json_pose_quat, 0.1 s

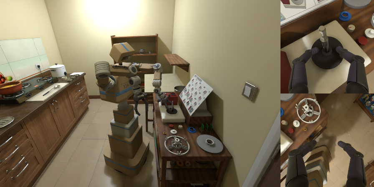R 399 -341 282, 31 -14 -94, -43 -90 0, 59, tips 0 -38 146, 0 38 147. L 534 71 100, 68 -8 -73, -13 -99 -1, 48, tips 0 33 146, 0 -32 146. Base. Camera 732 -1087 822, -38 82 -43, 91 41 -4
{"right": {"position": [0.399, -0.341, 0.282], "rotation": [0.037, 0.961, -0.215, 0.169], "gripper": 0.059, "thumb": [0.000, -0.038, 0.146], "index": [0.000, 0.038, 0.147]}, "left": {"position": [0.534, 0.071, 0.100], "rotation": [0.018, 0.929, -0.062, 0.365], "gripper": 0.048, "thumb": [0.000, 0.033, 0.146], "index": [0.000, -0.032, 0.146]}, "base": [0.000, 0.000, 0.000]}

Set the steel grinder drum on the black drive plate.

{"right": {"rotation": [0.038, 0.961, -0.215, 0.170], "gripper": 0.060, "thumb": [0.000, -0.039, 0.146]}, "left": {"position": [0.523, 0.077, 0.134], "rotation": [0.018, 0.929, -0.061, 0.365], "gripper": 0.049}}
